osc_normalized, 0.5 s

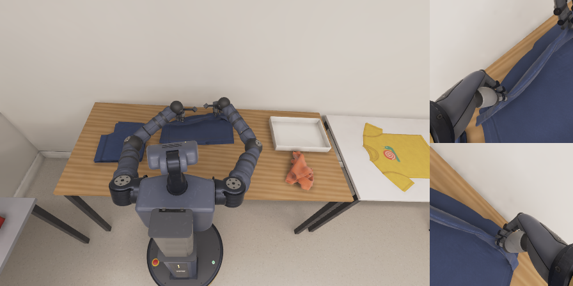R 720 -176 76, 0 0 -100, 98 18 0, 0, tips 17 42 125, 21 53 126, 6 51 127, -13 47 122, -28 49 109. L 665 43 65, -8 0 -100, -100 0 8, 0, tips 16 -44 125, 22 -55 127, 2 -50 125, -13 -47 122, -27 -49 109. Base. Camera -324 -88 1152, 60 -6 -80, -1 -100 7

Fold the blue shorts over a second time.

[0.157, -0.009, 0.053, 0.000, 0.000, 0.000, 0.99, 0.000, 0.000, 0.000, 0.000, 0.000, 0.000, 0.000, 0.000, 0.000, 0.000, 0.000, 0.000, 0.000, 0.000, 0.000, 0.116, -0.003, 0.022, 0.007, 0.120, -0.001, 1.00, 0.000, 0.000, 0.000, 0.000, 0.000, 0.000, 0.000, 0.000, 0.000, 0.000, 0.000, 0.000, 0.000, 0.000, 0.000, 0.000, 0.000, 0.000]
